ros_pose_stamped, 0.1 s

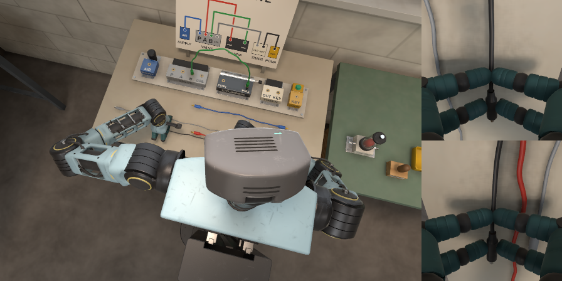R 292 17 20, -1 1 -100, 100 0 -1, 0, tips 19 -6 109, 19 8 109, -19 12 108, -19 -11 108. L 296 337 19, 0 0 -100, -100 1 0, 0, tips 19 6 109, 19 -8 109, -19 -12 109, -19 12 109. Base. Camera -9 57 1136, 27 6 -96, 24 -97 0
right_pose: {position: {x: 0.2919, y: 0.0169, z: 0.0199}, orientation: {x: -0.708, y: -0.706, z: 0.000, w: 0.004}}
right_gripper: {position: 0.0000}
right_thumb: {thumb_x: 0.0186, thumb_y: -0.0058, thumb_z: 0.1089}
right_index: {index_x: 0.0186, index_y: 0.0082, index_z: 0.1088}
right_middle: {middle_x: -0.0186, middle_y: 0.0119, middle_z: 0.1081}
right_ring: {ring_x: -0.0186, ring_y: -0.0115, ring_z: 0.1081}
left_pose: {position: {x: 0.2957, y: 0.3373, z: 0.0194}, orientation: {x: -0.702, y: 0.712, z: 0.002, w: 0.001}}
left_gripper: {position: 0.0000}
left_thumb: {thumb_x: 0.0186, thumb_y: 0.0064, thumb_z: 0.1090}
left_index: {index_x: 0.0186, index_y: -0.0078, index_z: 0.1090}
left_middle: {middle_x: -0.0186, middle_y: -0.0118, middle_z: 0.1088}
left_ring: {ring_x: -0.0186, ring_y: 0.0115, ring_z: 0.1087}
base: {forward: 0.0000, left: 0.0000, turn_left: 0.000}

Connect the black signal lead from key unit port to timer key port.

right_pose: {position: {x: 0.2926, y: 0.0168, z: 0.0247}, orientation: {x: -0.708, y: -0.706, z: -0.006, w: -0.002}}
right_thumb: {thumb_x: 0.0186, thumb_y: -0.0022, thumb_z: 0.1064}
right_index: {index_x: 0.0186, index_y: 0.0034, index_z: 0.1059}
right_middle: {middle_x: -0.0186, middle_y: 0.0077, middle_z: 0.1057}
right_ring: {ring_x: -0.0186, ring_y: -0.0081, ring_z: 0.1061}
left_pose: {position: {x: 0.2963, y: 0.3377, z: 0.0246}, orientation: {x: -0.702, y: 0.712, z: -0.005, w: 0.007}}
left_gripper: {position: 0.0001}
left_thumb: {thumb_x: 0.0185, thumb_y: 0.0037, thumb_z: 0.1072}
left_index: {index_x: 0.0186, index_y: -0.0025, index_z: 0.1057}
left_middle: {middle_x: -0.0186, middle_y: -0.0070, middle_z: 0.1058}
left_ring: {ring_x: -0.0186, ring_y: 0.0073, ring_z: 0.1057}
base: {forward: -0.0001, left: 0.0001, turn_left: 0.000}
